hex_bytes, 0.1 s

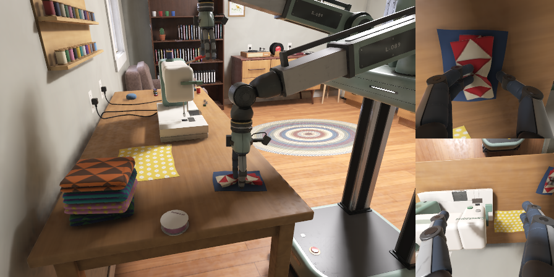R -6 94 1063, 0 100 0, 21 0 -98, 126, tips 0 -75 146, 12 74 147, -12 74 147. L 86 409 662, 0 100 -8, -1 -8 -100, 40, tips 0 29 146, 12 -28 147, -12 -28 147. Camera 432, -1 39 92, 100 2 0

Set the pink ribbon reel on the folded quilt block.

8008008008008008000008008008008008008008008008007FC8097FC7E980A801AF5800800800800800800800800800
